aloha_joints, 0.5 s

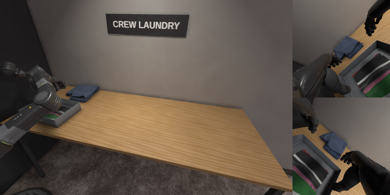R joints 130 25 -92 84 -98 76 -128, 617 -64 243, 7 1 -100, 98 16 7, 80, tips 15 -1 124, 22 94 125, 4 95 125, -13 95 122, -27 93 108. L joints 136 34 -102 88 88 -69 48, 616 131 242, 7 -1 -100, -99 15 -7, 80, tips 15 1 124, 21 -94 125, 4 -94 125, -13 -95 122, -27 -92 108. Torso joints 153. Base. Camera -78 -1000 733, 83 24 -50, 29 -96 2
[2.379, 0.596, -1.780, 1.536, 1.541, -1.212, 0.830, 0.83, 0.015, 0.001, 0.124, 0.021, -0.094, 0.125, 0.004, -0.094, 0.125, -0.013, -0.095, 0.122, -0.027, -0.092, 0.108, 2.262, 0.442, -1.606, 1.465, -1.712, 1.327, -2.238, 0.83, 0.015, -0.001, 0.124, 0.022, 0.094, 0.125, 0.004, 0.095, 0.125, -0.013, 0.095, 0.122, -0.027, 0.093, 0.108, 0.153, 0.000, 0.000, 0.000]

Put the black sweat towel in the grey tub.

done
